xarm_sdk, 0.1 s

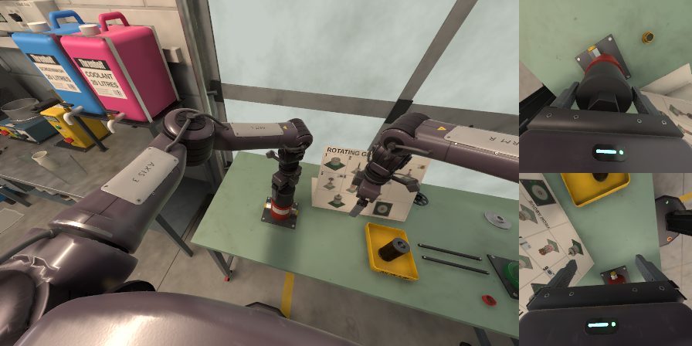R 538 -224 1104, 0 0 -100, -96 28 0, 110. L 569 26 1035, 1 0 -100, 81 -58 0, 96. Base. Camera 135 18 1610, 65 17 -74, 25 -97 0
right.set_servo_cartesian([537.6, -223.9, 1104.2, 180.0, 0.3, -106.3])
right.set_gripper_position(849)
left.set_servo_cartesian([569.2, 25.7, 1034.8, 179.7, -0.3, 54.4])
left.set_gripper_position(739)
base.move(0.0, 0.0, 0.0)

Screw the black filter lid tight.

right.set_servo_cartesian([537.5, -224.1, 1102.5, 180.0, 0.3, -106.3])
left.set_servo_cartesian([568.2, 26.0, 1033.0, 179.6, 0.1, 83.4])
base.move(-0.1, 0.1, 0.0)
